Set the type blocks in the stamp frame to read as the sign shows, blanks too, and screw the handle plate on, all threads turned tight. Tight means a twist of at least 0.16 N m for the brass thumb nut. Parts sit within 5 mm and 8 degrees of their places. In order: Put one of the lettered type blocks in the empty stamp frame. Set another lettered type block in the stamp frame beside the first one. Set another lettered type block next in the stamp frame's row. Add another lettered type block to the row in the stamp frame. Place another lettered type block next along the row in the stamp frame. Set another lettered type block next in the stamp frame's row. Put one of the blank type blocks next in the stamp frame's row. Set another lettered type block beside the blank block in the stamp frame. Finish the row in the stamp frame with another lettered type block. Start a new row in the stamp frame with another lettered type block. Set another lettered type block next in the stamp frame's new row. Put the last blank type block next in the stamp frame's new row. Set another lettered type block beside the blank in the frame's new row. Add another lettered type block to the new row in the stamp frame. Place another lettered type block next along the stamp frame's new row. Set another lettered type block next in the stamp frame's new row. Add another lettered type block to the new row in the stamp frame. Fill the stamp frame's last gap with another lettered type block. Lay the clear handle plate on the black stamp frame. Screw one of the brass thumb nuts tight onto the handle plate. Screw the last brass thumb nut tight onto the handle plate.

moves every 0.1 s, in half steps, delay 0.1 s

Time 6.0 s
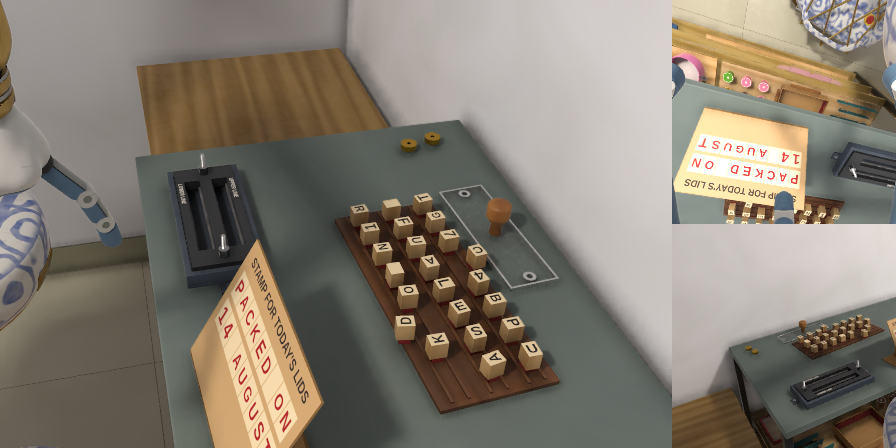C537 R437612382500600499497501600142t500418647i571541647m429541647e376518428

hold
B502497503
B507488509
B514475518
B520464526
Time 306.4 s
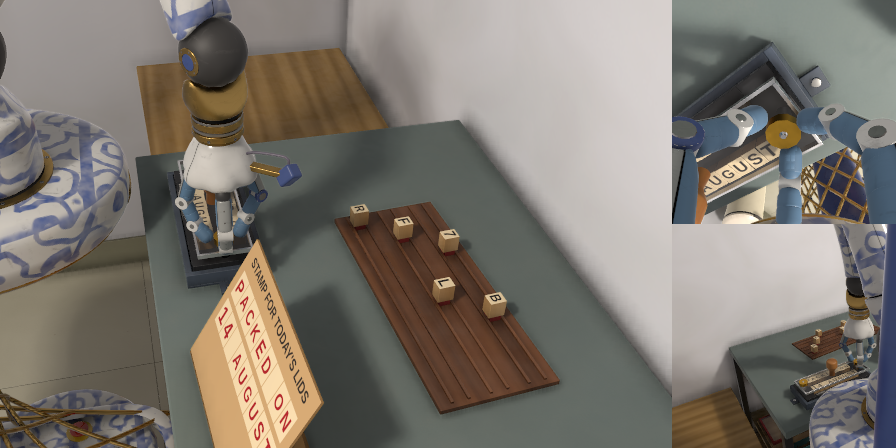C537 R471658453500600500429500429027t500478646i517510645m484516646e433528479

R500500500500410500500t500498501m496497501
R500500500500416500500
R500498500502448501500i502501501
hold
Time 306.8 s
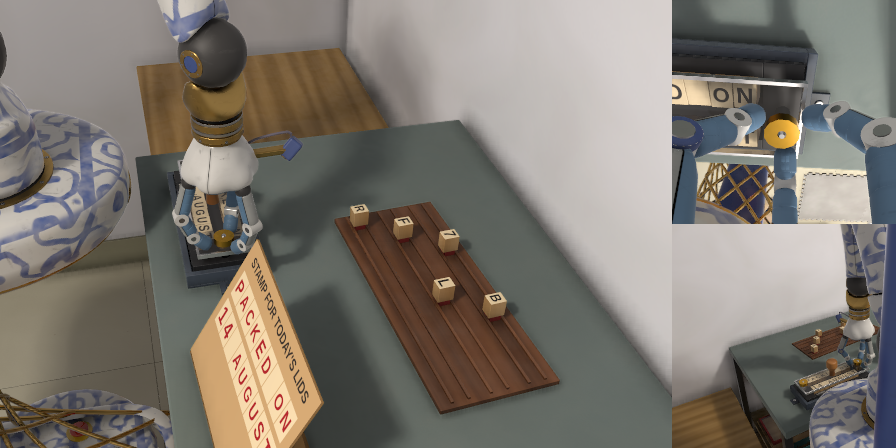C537 R471658453500600500486500401032t500476647i520512646m480513647e433527473

R500500500500498500500
hold
Rt500503500i498499500m502498500
R500500500500502500500t500505500i496497500m504497500
R499498502500506500500t500505500m504497500
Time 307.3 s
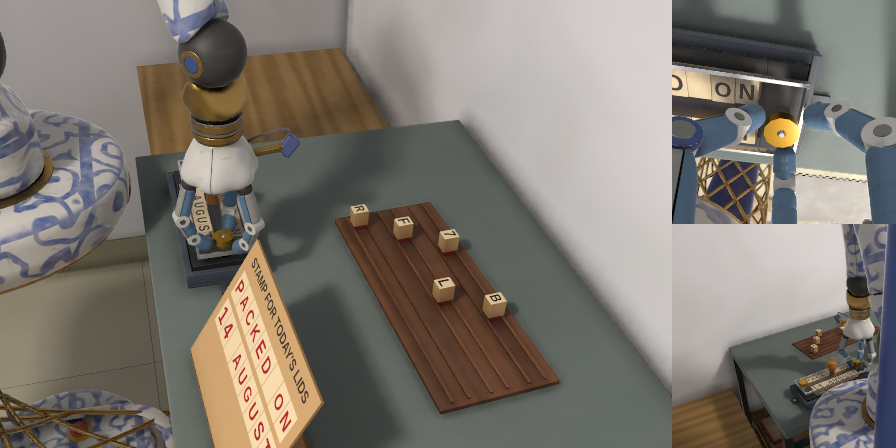C537 R471658453500600500489500401032t500476647i521512647m480512647e432527473

R501498503500518500500t500505500i496497500m505497500
R499498502500530500500t500503498i497498498m504498498
R500500500500536500500t500507497i491495496m510494495
R500500500500540500500t500509495i489495494m511493493
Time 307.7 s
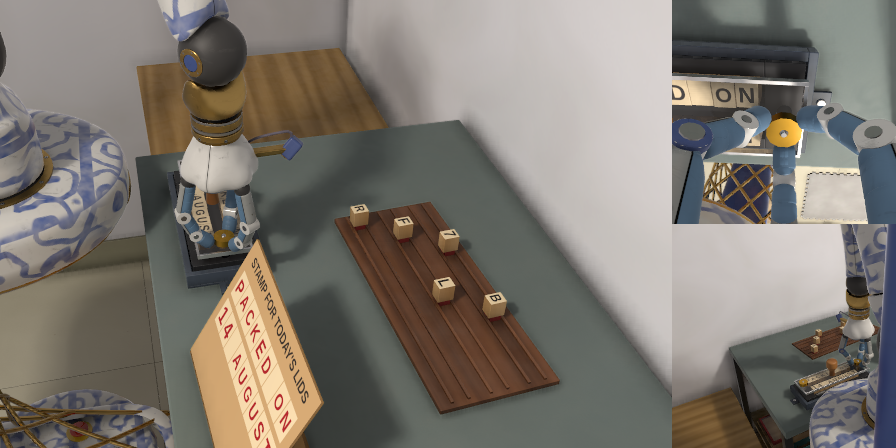C537 R471658453500600500476500403023t500481647i517509647m483510647e432527474

R500500500500540500500t500511495i487494494m512492493
R500500500500540500500t500512494i485494492m514490491
R500500500500540500500i484495492m514488491
R500500500500542500500t500512494i482496491m514486490
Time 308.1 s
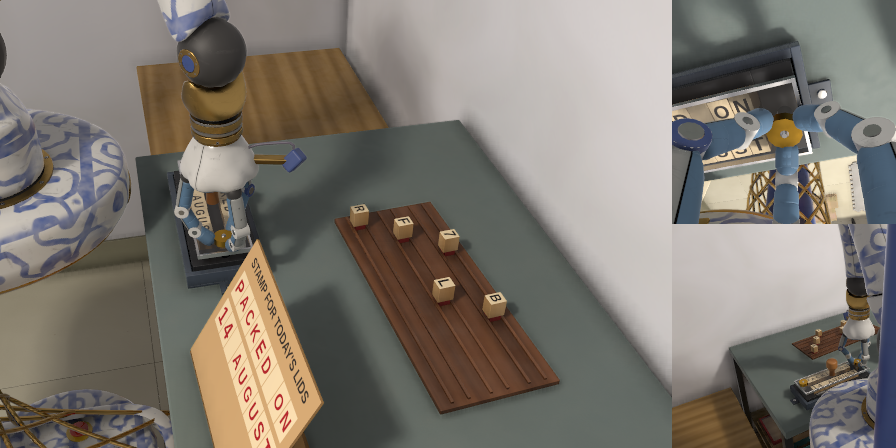C537 R471658453500600500452500412020t500482646i517506645m486511646e433527476

R500498500500540500500t500513494i479496490m515484489
R500498500499540502500t500515492i477497488m516481487
R500498500499540502500t500515492i475498487m516479486
R502498501500540500500i475499488m516477486
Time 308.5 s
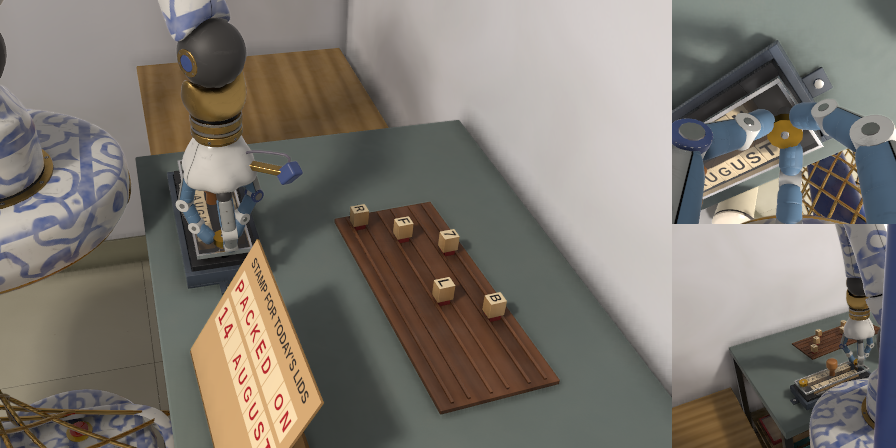C537 R471658453500600500425500434019t500484645i517503645m488514645e433528479

R500498500500530500500i474500488
R500500500500496500500i474501488m514475486
hold
Ri474502488m514474486
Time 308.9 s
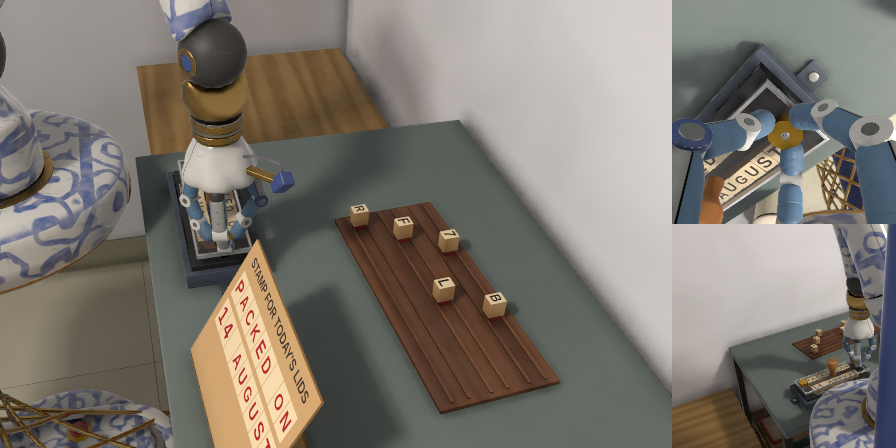C537 R471659453500600500416500446018t500484645i517503645m488514645e434529480

hold
Ri474503488
Rt501513494i478498489m516480487
Rt500505498i490501497m506490496
Rt500499500i501500500m499500500
Rt500499500i501501500m499500500
Rt500498500i501501500m498500500
Rt500498500i501502500m498500500
Rt500496500i503503500m496501500
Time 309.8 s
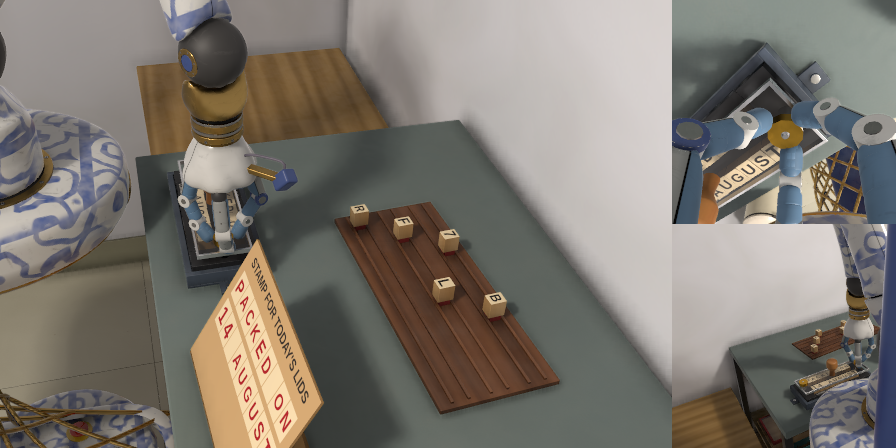C537 R471658453500600501417500444023t500482645i519504645m486515646e434528480

Rt500491500i507509500m490502500
Rt500491501i507509501m491501501
Rt500493501i505507501m493500501
R500498500
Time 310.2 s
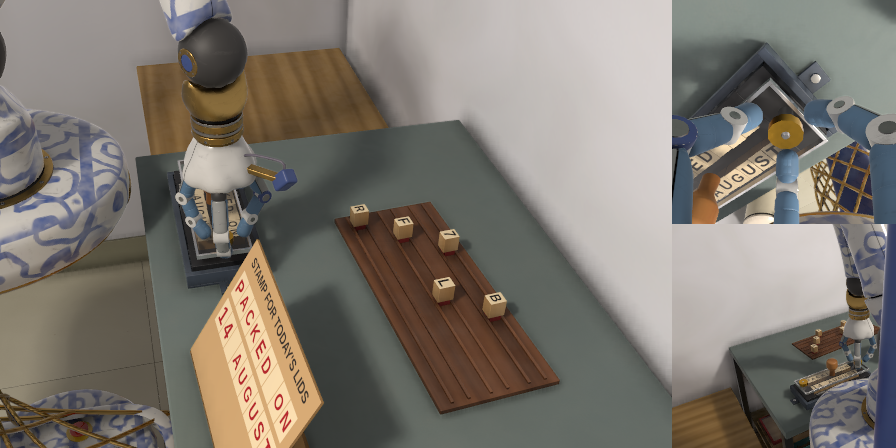C537 R471659453500600500417500444040t500473646i525512646m477516646e434528480

R500492500m498499500
R500482500i500501501
R498470499
R499460497t500499500
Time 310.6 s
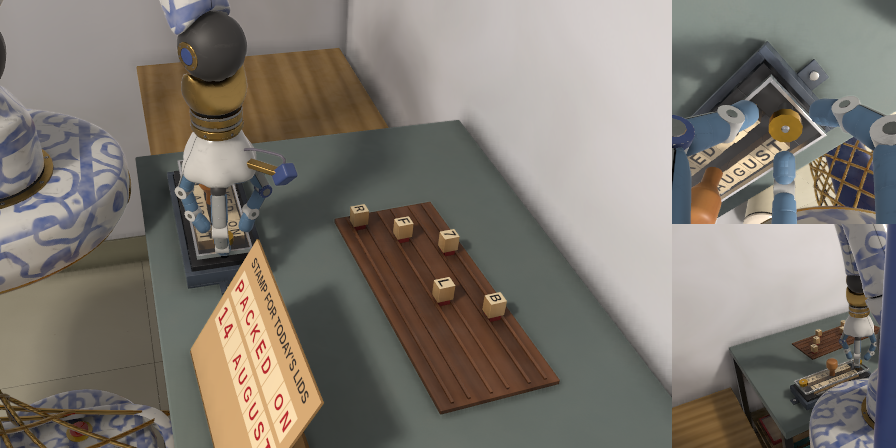C537 R471656453500600501417500444043t500471646i526514647m474515647e432528480

R503442493
R506426487
R504418482
R506420478
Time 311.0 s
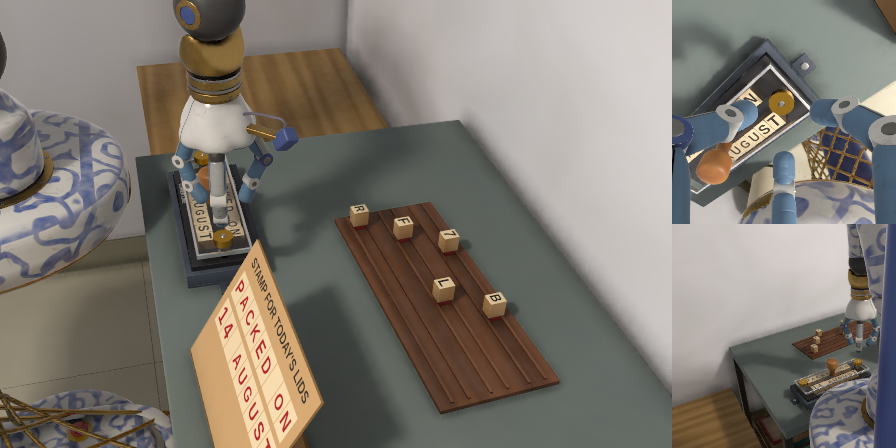C537 R471642451500600501417501445044t500470646i526515647m474515647e420522476

R505436480
R503454484
R503474490
R502490496
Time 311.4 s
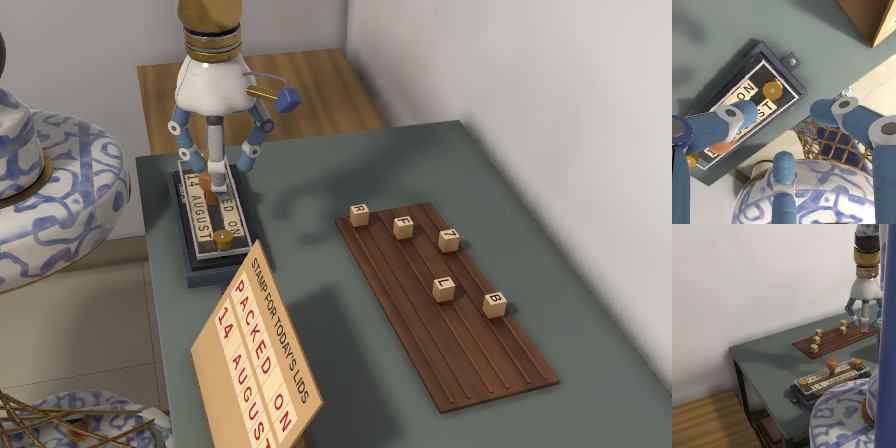C537 R472629447500600501417501445044t500470646i526515647m474515647e409519467

hold
hold
hold
hold
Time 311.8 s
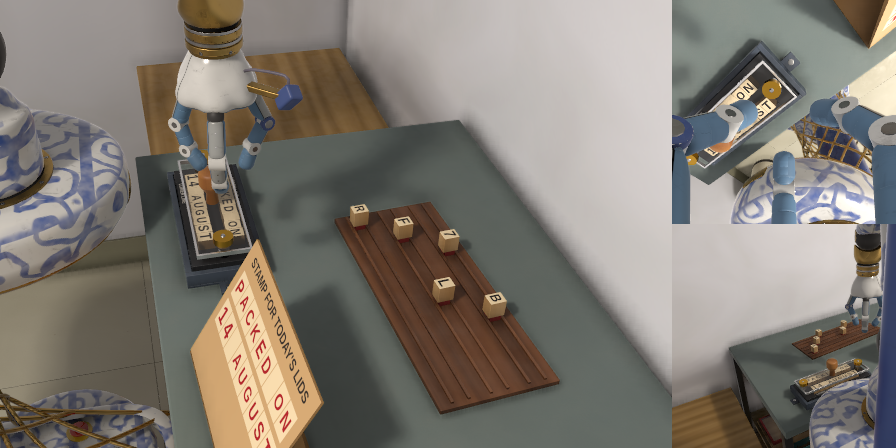C537 R472628447500600500417500445044t500470646i526515647m474515647e409519466

hold
hold
hold
hold
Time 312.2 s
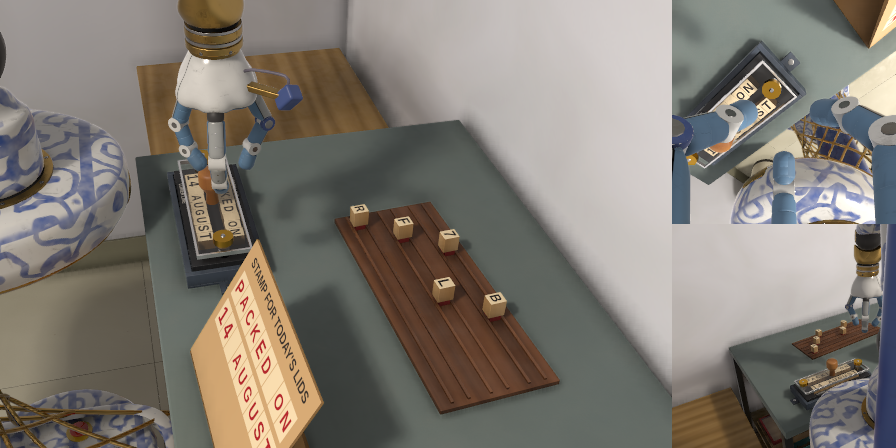C537 R472628447500600500417500445044t500470646i526515647m474515647e409519466

hold
